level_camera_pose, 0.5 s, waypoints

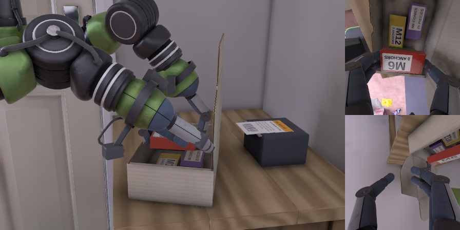R 34 213 501, 64 62 45, -58 0 82, 34, tips 0 -26 146, 12 25 147, -12 25 147. L 4 265 642, 1 100 8, 99 0 -14, 83, tips 0 50 145, 12 -50 146, -12 -49 146. Base. Camera 377, 0 33 95, 100 0 0
R508553375564562545442500582034t500500500i500500500m500500500 L501566411501600508599500486083t500500500i500500500m500500500 B500500500

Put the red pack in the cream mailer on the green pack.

Ri500499499m500499500 L501567406502600508598500482068t500489500i500509500m500509500
